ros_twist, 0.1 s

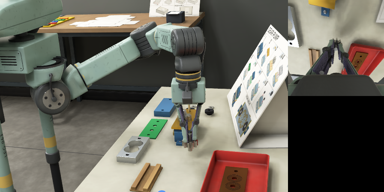R 697 -100 937, 0 -1 -100, 99 17 0, 9. Base. Camera 920 -1076 1406, -31 89 -34, 95 31 -7

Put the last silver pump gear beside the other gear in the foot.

twist: {linear: {x: -0.007, y: 0.025, z: 0.226}, angular: {x: 0.03, y: -0.03, z: -0.08}}
gripper: {position: 0.000}
cmd_vel: {linear: {x: 0.000, y: 0.000}, angular: {z: 0.00}}
